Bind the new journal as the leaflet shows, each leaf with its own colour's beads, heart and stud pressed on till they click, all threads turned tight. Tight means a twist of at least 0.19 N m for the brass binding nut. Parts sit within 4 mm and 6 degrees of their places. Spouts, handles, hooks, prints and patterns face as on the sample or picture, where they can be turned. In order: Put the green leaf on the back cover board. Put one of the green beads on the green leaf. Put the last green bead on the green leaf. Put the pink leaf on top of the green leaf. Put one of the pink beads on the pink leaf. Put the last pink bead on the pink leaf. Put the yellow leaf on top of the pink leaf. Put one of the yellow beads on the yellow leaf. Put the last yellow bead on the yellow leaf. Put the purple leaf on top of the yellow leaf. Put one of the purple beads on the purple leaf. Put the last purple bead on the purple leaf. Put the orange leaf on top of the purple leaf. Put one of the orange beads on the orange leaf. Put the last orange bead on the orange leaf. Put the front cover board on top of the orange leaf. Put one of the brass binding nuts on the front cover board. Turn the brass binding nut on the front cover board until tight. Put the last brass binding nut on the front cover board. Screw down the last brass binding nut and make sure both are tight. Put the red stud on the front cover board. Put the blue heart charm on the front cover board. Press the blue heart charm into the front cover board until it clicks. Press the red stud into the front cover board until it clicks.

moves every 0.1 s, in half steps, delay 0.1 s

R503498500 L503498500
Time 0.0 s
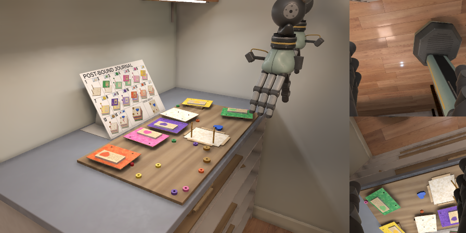C522 R604554491501600500430500428126t500425645i523574647m500574647r477574647e666454527 L566560421500600500570500571126t500576645i523426647m500426647r477426647e586455355

B503501502
B511505507
B522510514
B532515520
B541520525
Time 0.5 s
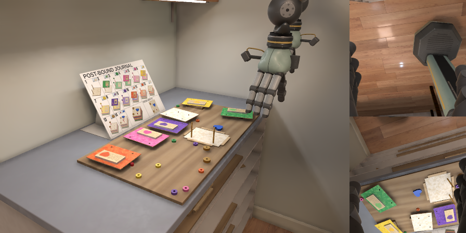C522 R594554490500600500433500426126t500425645i523574647m500574647r477574647e653454529 L559559419500600500567500574126t500576645i523426647m500426647r477426647e580455355

B547523529
B552525532
B552525533
B551525533
B548523531
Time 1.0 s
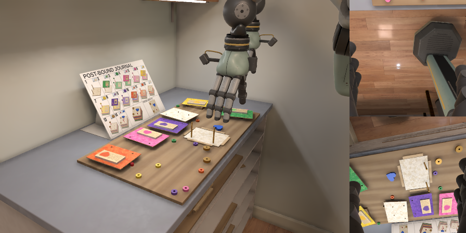C522 R553554487501600500444500417126t500425645i523574647m500574647r477574647e613454533 L528560412501600500557500582126t500576645i523426647m500426647r477426647e561455351

B544521527
B536517522
B526512517
B516507511
B507503504
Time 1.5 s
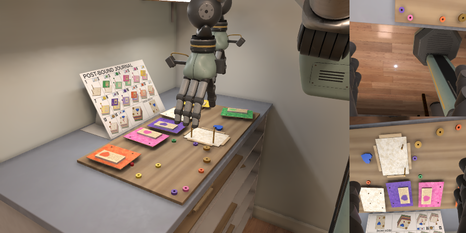C522 R533554483501600500449501414126t500425645i523574647m500574647r477574647e587453533 L513560407501600500552499586126t500576645i523426647m500426647r477426647e550455348

hold
hold
R501500501
hold
hold
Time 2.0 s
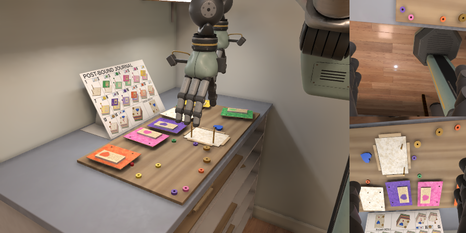C522 R535554484501600500449500414126t500425645i523574647m500574647r477574647e586454533 L514560407500600500552500586126t500576645i523426647m500426647r477426647e549455348

hold
hold
hold
hold
R503500500 L503500500
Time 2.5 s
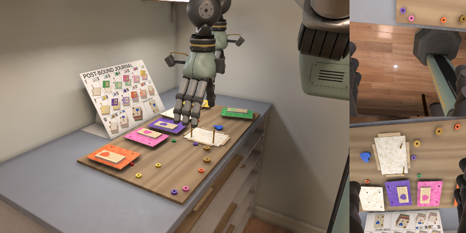C522 R535554484501600500449500414126t500425645i523574647m500574647r477574647e586454533 L514560407500600500552500586126t500576645i523426647m500426647r477426647e549455348

R501510501e497512497 L501510501e496512501
R501528501e499530499 L501526501e497528503
R503542500e497544500 L503540500e497540503
R503548500e494548500 L503548500e493546501
R504548501e494546500 L504548501e490546501
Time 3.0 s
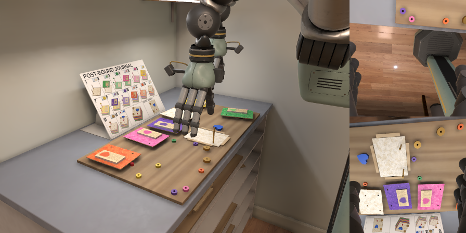C522 R534564484501600500449500414126t500425645i523574647m500574647r477574647e586462533 L514570407500600500552500586126t500576645i523426647m500426647r477426647e548463348

R504542501e497542500 L504542501e496542501
R503534500e501540499 L503534500e501538501
R503520500e504530496 L503520500e507532501
hold
hold
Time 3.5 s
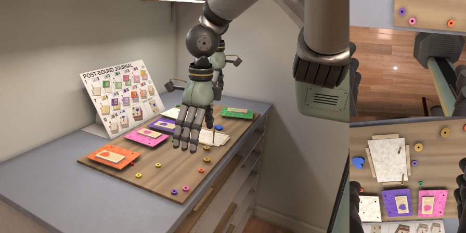C522 R534571483501600500449500414126t500425645i523574647m500574647r477574647e586470533 L514576407500600500552500586126t500576645i523426647m500426647r477426647e549471348

hold
hold
hold
hold
hold
L503498500503498500500
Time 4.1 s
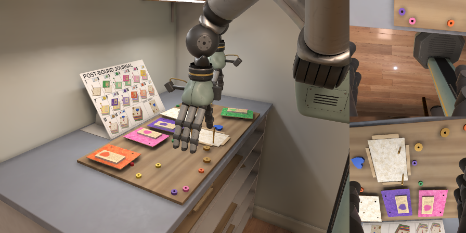C522 R534571483501600500449500414126t500425645i523574647m500574647r477574647e586470533 L514576407500600500552500586126t500576645i523426647m500426647r477426647e549471348

L501498499504494501500
L499500496506492500500
L499500496507492499500
L499500496507492499500
L497502497508490500500e502530473
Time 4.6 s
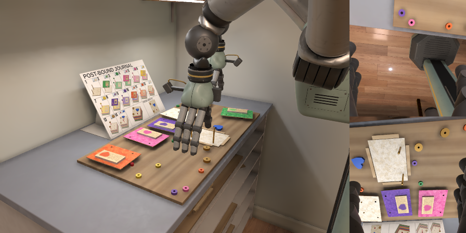C522 R534571483501600500449500414126t500425645i523574647m500574647r477574647e586470533 L513576407501600505546495588126t500576645i523426647m500426647r477426647e551475343

L497502500511488500500
L499504499514486497500e506540466
L497506500514486497500e503546466
L499508504516488496500e503550466
L500510508517488494500e500554472
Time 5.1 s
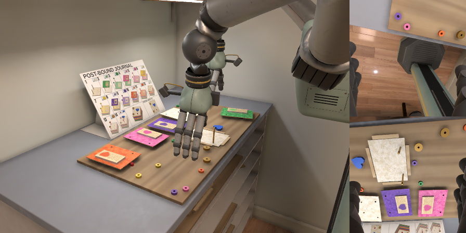C522 R534571483501600500449500414126t500425645i523574647m500574647r477574647e586470533 L512578406501598518536483592126t500576645i523426647m500426647r477426647e553486334

R504498501 L500512514516488493500e493558470
L501514518516490493500e487566473
L501516524517492492500e485570476
L503516528517492492500e483570483
L504516535517494492500e477568491
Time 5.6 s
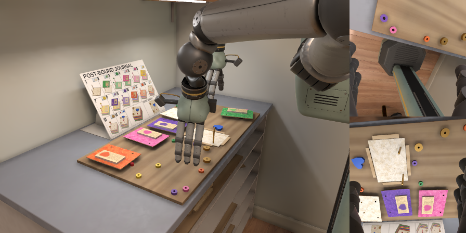C522 R534571483501600500449500414126t500425645i523574647m500574647r477574647e586470533 L511582411506594534525466591126t500576645i523426647m500426647r477426647e550504327

L507516544516498490500e469570494
L508516548516500490500e465570504
L510514552513504490500e459564507
L510512555511506492500e455556520
L513510555509508492500e450552527
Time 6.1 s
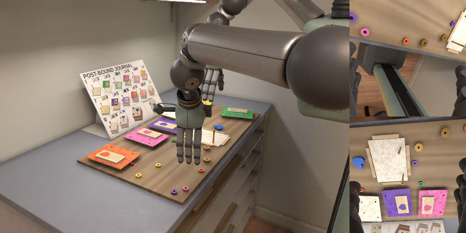C522 R534571483501600500449500414126t500425645i523574647m500574647r477574647e586470533 L512586424514587547521451585126t500576645i523426647m500426647r477426647e541521328

L513508558507510493500
L514506559504512493500
Re496502496 L515504555501512496500e445526544
L514502551499512499500e448514544
L513500550496514501500e445502549
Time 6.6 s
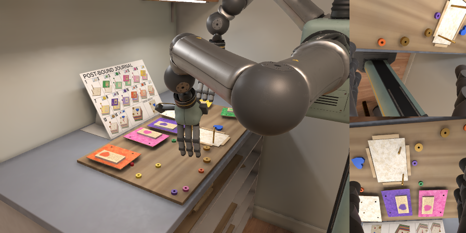C522 R534571484501600500449500414126t500425645i523574647m500574647r477574647e586470533 L515588439524584549526446580126t500576645i523426647m500426647r477426647e526530338

L513500544493516501500e446494554
L507498538490514504500e450482555
L504498533489514506500e456476558
L501496524486512508500e460470556
L497496517484510510500e466462551
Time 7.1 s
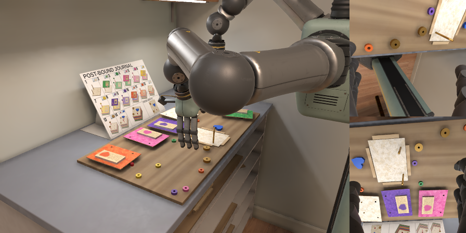C522 R534571484501600500449500414126t500425645i523574647m500574647r477574647e586470533 L516589450528588538538454580126t500576645i523426647m500426647r477426647e513525353

L493494513484510513500e472454548
L489494508484508513500e479450549
L486492503484506513500e484452547
L483490500483506514500e487450544
L482488496483504514500e491450540
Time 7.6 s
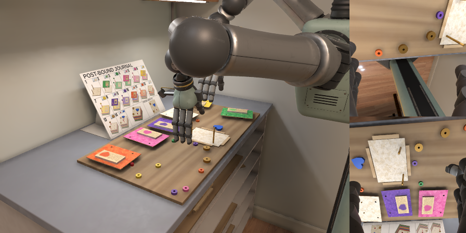C522 R534571484501600500449500414126t500425645i523574647m500574647r477574647e586470533 L512588452520595522548471583126t500576645i523426647m500426647r477426647e508511365

L479486493484502516500e496454535
L477484491486502514500e498456530
L477484489487500513500e503456528
L480486489487498513500e504462521
L482486490489500511500e504466521
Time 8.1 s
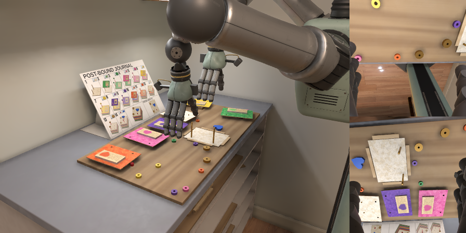C522 R534571484501600500449500414126t500425645i523574647m500574647r477574647e586470533 L506585449509599508552489585126t500576645i523426647m500426647r477426647e508499372

L484486490490500510500e504470518
L487488493493498510500e504476516
L492490494496498507500e504482510
L494492494496500504500e503488506
L497494497497500503500e501494507
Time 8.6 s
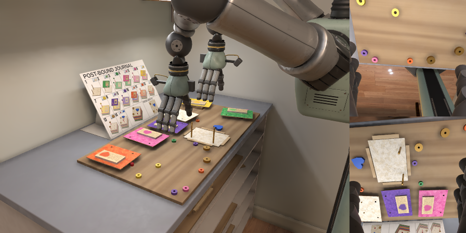C522 R534571484501600500449500414126t500425645i523574647m500574647r477574647e586470533 L501582446501600501552499586126t500576645i523426647m500426647r477426647e509493375

Le500498506
hold
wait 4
L506496500
L507496501
hold
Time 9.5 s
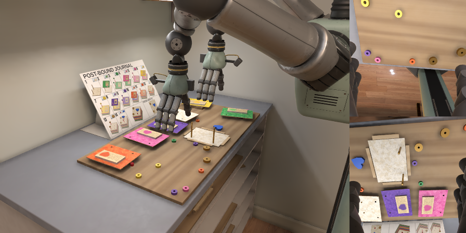C522 R534571484501600500449500414126t500425645i523574647m500574647r477574647e586470533 L501581446500600500552500586126t500576645i523426647m500426647r477426647e509493375

hold
hold
R513508518500498500500t500503500i500497500m500497500r500497500 L487516504500492500500e497498511
R525518540500496500500t500505500i500495500m500495500r500495500 L469534511500484500500e490504521
R537528562500494500500 L453548518500478500500
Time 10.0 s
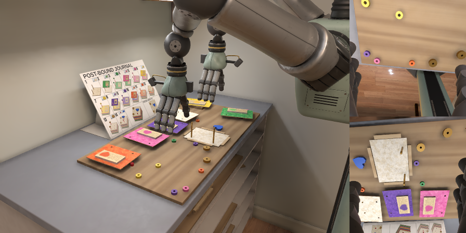C522 R537573487501600500450501413126t500427645i523571647m500571647r477571647e588471537 L498585447500600500546500589126t500576645i523426647m500426647r477426647e508493378

R545536577500494500500t500508502i500496501m500496501r500496501 L448556521501474501500
R549540584500492500500t500499500i500500499m500500499r500500499e535514567 L456548515501476501500
R551538585500492500500t500503501i500498500m500498500r500498500e542512562 L470532510501484501500
R552538584501492501500t500511502i500494501m500494501r500494501e544514561 L487514504501492501500
R552538584501492501500t500500499i500499500m500499500r500499500e545518560 L499502501
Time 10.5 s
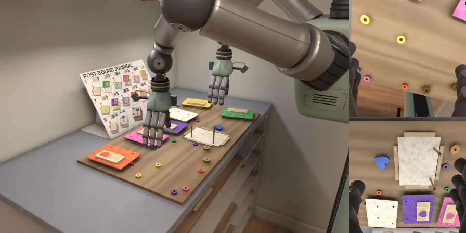C522 R548583510500600500457500410115t500433647i523566647m500566647r477566647e598474555 L487596450501600501530499595126t500576645i523426647m500426647r477426647e504499383

R553540585500492500500t500497498i500502499m500502499r500502499e546522558
R551540585500492500500i500504499m500504499r500504499e546528558
R549540584500492500500t500496499e549550569
R551540585500494500500e558572578
R551540585500494500500e565578574
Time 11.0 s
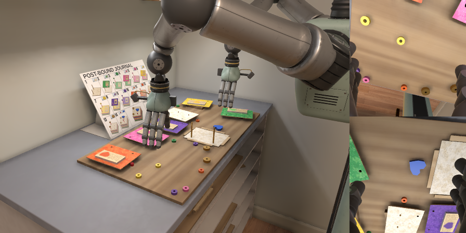C522 R561595533500600499463499407121t500430645i523568647m500568647r477568647e613485574 L487596450500600501530499595126t500576645i523426647m500426647r477426647e504499383

R551538585503492500500e566570561
R552540584503492500500e571566551
R551540582501492499500e573566543
R546538581500492500500e571550529
R542534574501494501500
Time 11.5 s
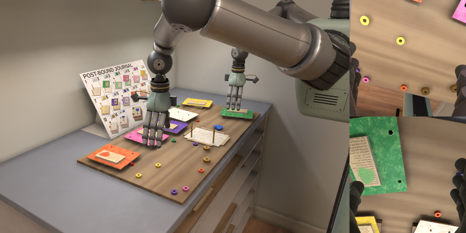C522 R574606556500600499470499404121t500430645i523568646m500568646r477568646e634503587 L487596450500600501530499595126t500576645i523426647m500426647r477426647e504499383

R534526554503496500500
R524518535501496499500
R511508517e514520506
Re503512503
R501498499
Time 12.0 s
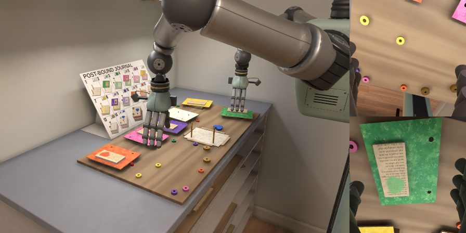C522 R579610566500600499473499404121t500430645i523568646m500568646r477568646e642509590 L487596450500600501530499595126t500576645i523426647m500426647r477426647e504499383

hold
hold
hold
R501496499
L500498497
hold
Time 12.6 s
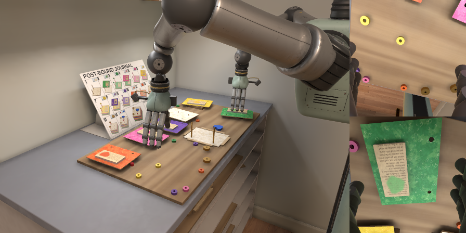C522 R579610566500600500473500404121t500430645i523568646m500568646r477568646e642508589 L487596450500600501530499595126t500576645i523426647m500426647r477426647e505499383

hold
hold
R503516500
R503534503501500501500
R503544503e494536508 L501500499
R503542500
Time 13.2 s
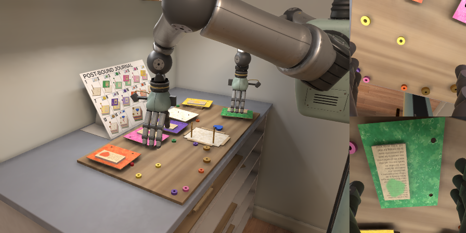C522 R579616566500600500473500404121t500430645i523568646m500568646r477568646e641512590 L487596450500600501530499595126t500576645i523426647m500426647r477426647e504499383

R504534499
R501522499e490518501
Re496514501
hold
R501498499
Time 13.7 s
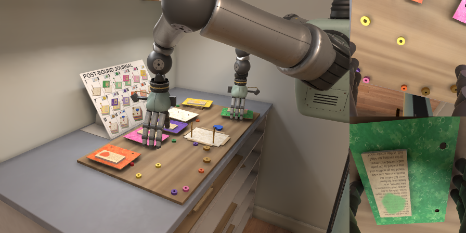C522 R579622566500600500473500404121t500430645i523568646m500568646r477568646e640517591 L487596450500600501530499595126t500576645i523426647m500426647r477426647e504499383

hold
hold
Li500495498r500495498
Li500487494r500487494
Li500481490r500481490
Li500484491r500484491
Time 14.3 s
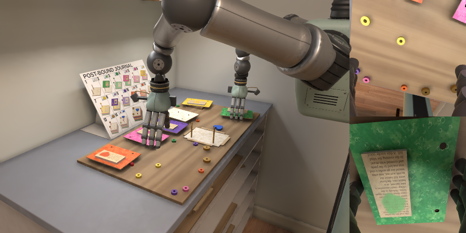C522 R579622566500600500473500404121t500430645i523568646m500568646r477568646e640517591 L487596450500600501530499595126t500576645i523415642m500426647r477415642e504499383

Li500487491r500487491
Li500489492r500489492
Li500492493r500492493
hold
Rt500502500i500498500m500498500r500498500 L503498497500498500500t500498500m500502500
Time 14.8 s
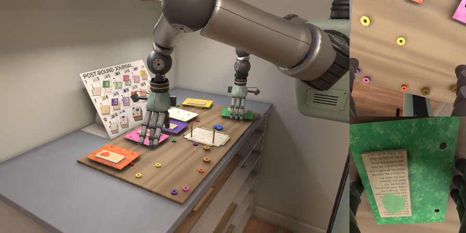C522 R579622566500600500473500404121t500430645i523568647m500568647r477568647e640517591 L487596450500600501530499595126t500576645i523398630m500426647r477398630e504499383

R501500499t500506500i500495500m500495500r500495500 L503498497500492500500t500495500m500505500
R500502500499500499500t500505500i500495500m500495500r500495500 L501498499500486500500t500492500m500508500
Rt500504500i500495500m500495500r500495500 L501500499500478500500t500490500m500510500
Rt500499500i500499500m500499500r500499500 L501500499500472500500t500489500m500510500
Rt500501501 L501498499500470500500t500491500m500511500
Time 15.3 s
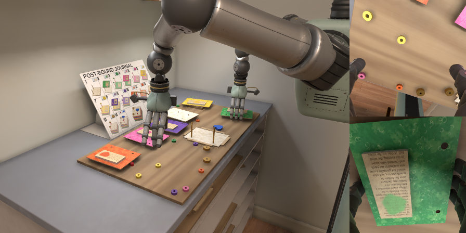C522 R579622566500600499473500404113t500433645i523563646m500563646r477563646e640517591 L487596450500600500515500599109t500565645i523398629m500438647r477398629e504500383

R504498499t500503501i500499500m500499500r500499500 L503498500500468500500t500493500m500511500
Rt500504501i500498501m500498501r500498501 L503498500499470501500t500494500m500511500
R501498499 L501498499499472501500t500494500m500511500
Ri500497500m500497500r500497500 L501498499501478501500t500493499m500511495
L501498499501486501500t500492499m500511491
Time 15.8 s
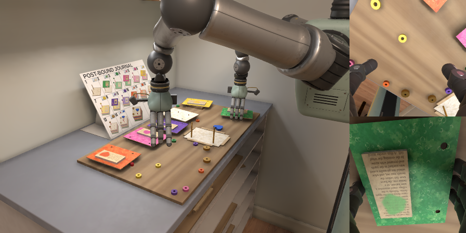C522 R579622566500600499473500404112t500433645i523563647m500563647r477562647e640517591 L487596450500600500487500599079t500554645i523398629m500457644r477398629e504501383

R501498499i500498500m500498500r500498500 L501498499500494500500t500492499m500511487
Lt500492498m500510488
R503492500 Lt500491494m500510492
R501484499 Lt500490491m500510496
R501476499 Lt500490489m500509499
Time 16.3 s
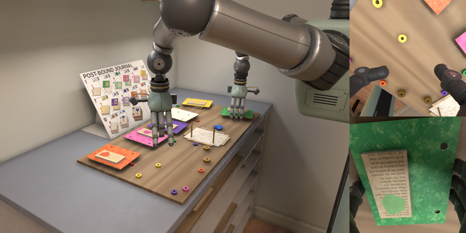C522 R579621566500600499473500404112t500433645i523563646m500563646r477563646e640516591 L487596450500600500485500599052t500542641i523398629m500472631r477398629e504501383

R501472499 Lt500491489m500505500
R501468499 Lt500491492m500503500
R501466499 Lt500492496
R501478499 Lt500493499
Lt500494500
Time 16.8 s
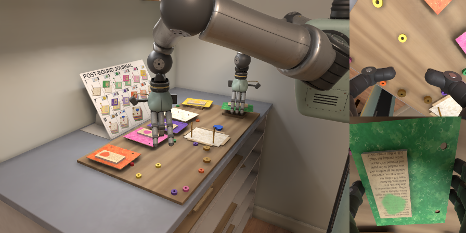C522 R579613566500600499473500404112t500433645i523563646m500563646r477563646e643514591 L487596450500600500485500599032t500528629i523398629m500478631r477398629e504501383

Lt500501500i500500501m500503499r500500501
R501498499 L501500499t500501500i500503503r500503503
Lt500498500i500499500m500500501r500499500
Lt500498500i500501500m500501500r500501500
R496496487500502500500 Lt500496500i500499499m500498501r500499499
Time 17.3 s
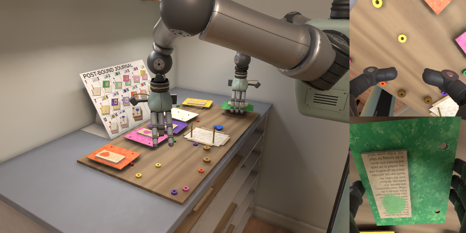C522 R579613566500600499473500404112t500433645i523563646m500563646r477563646e642514591 L487596450500600500485500599029t500526629i523399631m500479630r477399631e504501383

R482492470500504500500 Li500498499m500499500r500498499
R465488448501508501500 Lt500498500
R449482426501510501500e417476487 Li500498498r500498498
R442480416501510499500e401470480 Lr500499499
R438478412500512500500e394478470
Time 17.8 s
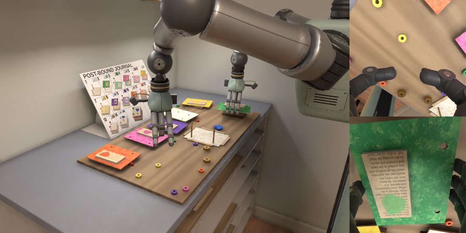C522 R569610551500600500466500406112t500433645i523563646m500563646r477563646e625509588 L487596450500600500485500599028t500524629i523397629m500478631r477397629e504501383

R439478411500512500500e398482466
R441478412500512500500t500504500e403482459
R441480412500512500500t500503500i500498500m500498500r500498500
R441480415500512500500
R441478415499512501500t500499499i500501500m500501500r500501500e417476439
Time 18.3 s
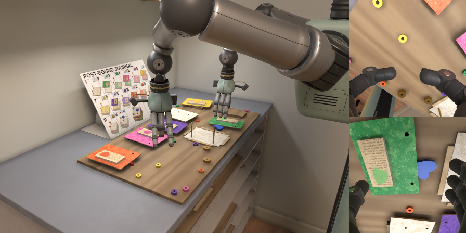C522 R551604525501600501454501411105t500437646i523560647m500560647r477560647e599505575 L487596450500600500485500599028t500524629i523398629m500478631r477397629e504501383

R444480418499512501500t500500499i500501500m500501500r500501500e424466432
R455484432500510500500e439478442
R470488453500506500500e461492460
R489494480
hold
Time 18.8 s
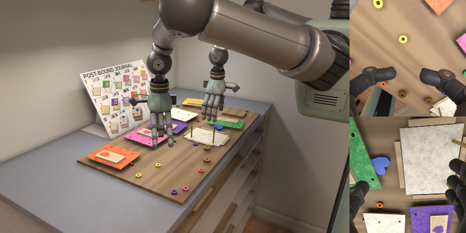C522 R542601511502600501449502414106t500437645i523561647m500561647r477561647e585499562 L486596450500600500485500599028t500524629i523398629m500478631r477397629e504501383

hold
R515498518499498501500t500504500i500497500m500497500r500497500
R527498535499496501500t500507500i500494500m500494500r500494500
R535498550496496501500t500510500i500491500m500491500r500491500
R539500557496494501500t500510500i500489500m500489500r500489500
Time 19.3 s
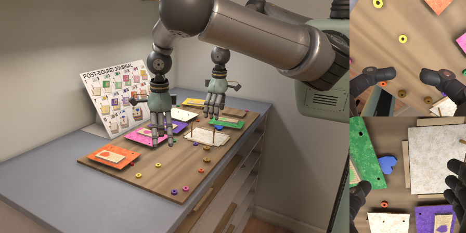C522 R546601518501600499451500413095t500443645i523556647m500556647r477556647e592500569 L486596450500600500485500599028t500524629i523398629m500478631r477397629e504501383

R541500558497494503500i500488500m500488500r500488500
R541502555497494503500t500506500i500488500m500488500r500488500e562502540
R539508554496494501500t500505500i500488500m500488500r500488500e561506536
R537514551496494501500t500507500i500495500m500495500r500495500e555516533
R534520545496496501500t500508500i500495500m500495500r500495500e549516527
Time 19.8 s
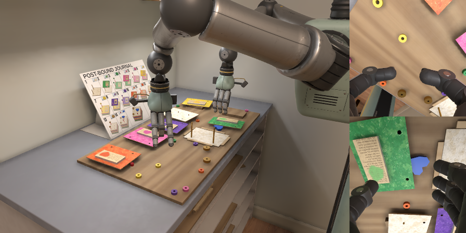C522 R557604535499600495456495410069t500453645i523540647m500540647r477539647e609502580 L487596450500600500485500599028t500524629i523398629m500478631r477397629e504501383

R530524541499496501500t500509500i500496500m500496500r500496500e540520523
R525526537499496501500t500498500i500499500m500499500r500499500e534522520
R524528533497496500500t500501500i500497500m500497500r500497500
R521528527499496501500t500501500i500499500m500499500r500499500
R518524521499496501500t500505500
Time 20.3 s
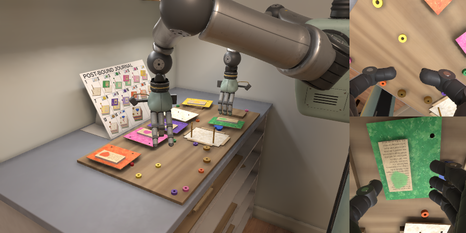C522 R562611543498600493459493409062t500456645i523536647m500536647r477536647e619507586 L487596450500600500485500599028t500524629i523398629m500478631r477397629e504501383

R510514513499498501500t500505500
Rt500505500
R501498499t500502500i500498500m500498500r500498500
Ri500499500m500499500r500499500
R501502499t500502500
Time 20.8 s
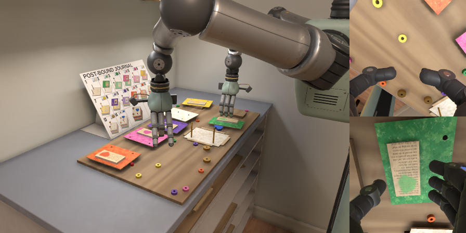C522 R563613545498600492460492409057t500461645i523535647m500535647r477535647e621509586 L487596450500600500485500599028t500524629i523398629m500478631r477397629e504501383

R503518497
R503536497499498501500
R501538499t500501500
R503528500
R503514500
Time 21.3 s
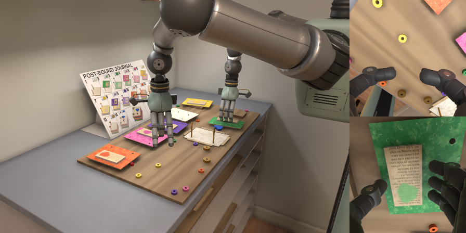C522 R563620545497600491461491408055t500463645i523535647m500535647r477535647e620513587 L487596450500600500485500599028t500524629i523398629m500478631r477397629e504501383

R501502499
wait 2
Rt500502500i500498500m500498500r500498500
R500500500t500505500i500495500m500495500r500495500
Rt500509500i500491500m500491500r500491500
Rt500510500i500495500m500495500r500495500
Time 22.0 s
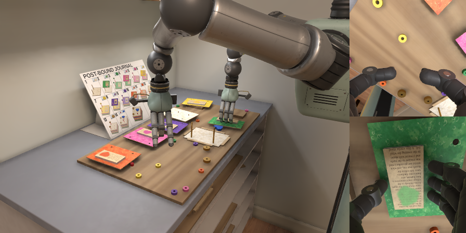C522 R563621545497600491461491408048t500466645i523531647m500531647r477531647e620514587 L487596450500600500485500599028t500524629i523398629m500478631r477397629e504501383

Rt500500499i500495500m500495500r500495500
R503498500t500502500i500499500m500499500r500499500
Rt500505498i500497499m500497499r500497499
Rt500509498i500497499m500497499
Rr500497499
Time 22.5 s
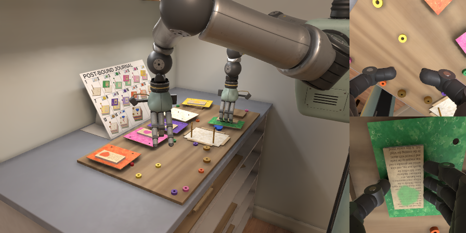C522 R563621545497600491461491408043t500468645i523529647m500529647r477529647e620514587 L487596450500600500485500599028t500524629i523398629m500478631r477397629e504501383

hold
R501492499t500507499
R501484499501502501500i500496499m500496499
R501478499506502500500
R501474499508500497500
R501474499510500496500e475474486
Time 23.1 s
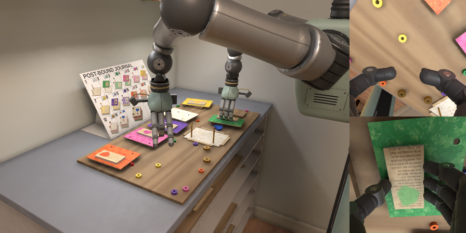C522 R563617545498600495460494408043t500468645i523529646m500529646r477529646e619511586 L487596450500600500485500599028t500524629i523398629m500478631r477397629e504501383

R501478499511500494500
R501484499
hold
hold
R503500500
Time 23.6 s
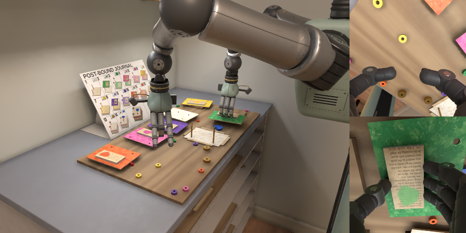C522 R563614545500600500460500408043t500468645i523529646m500529646r477529646e615507584 L487596450500600500485500599028t500524629i523398629m500478631r477397629e504501383

hold
hold
hold
R503500497
hold
hold
